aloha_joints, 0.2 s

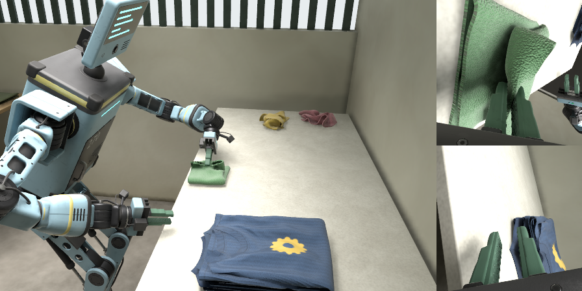R joints 95 85 -114 134 -60 -33 42, 435 -276 852, 85 46 -26, 30 0 95, 20. L joints 70 44 -47 100 100 -65 33, 499 124 841, 0 -80 -60, -1 -60 80, 7. Torso joints 383. Base. Camera 710 -1223 1540, -11 90 -41, 99 13 0
[1.215, 0.774, -0.827, 1.748, 1.750, -1.134, 0.579, 0.07, 1.652, 1.486, -1.994, 2.338, -1.047, -0.575, 0.733, 0.18, 0.383, 0.000, 0.000, 0.000]

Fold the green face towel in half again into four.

[1.212, 0.777, -0.820, 1.748, 1.760, -1.134, 0.574, 0.26, 1.652, 1.486, -1.994, 2.338, -1.047, -0.575, 0.733, 0.18, 0.383, 0.000, 0.000, 0.000]
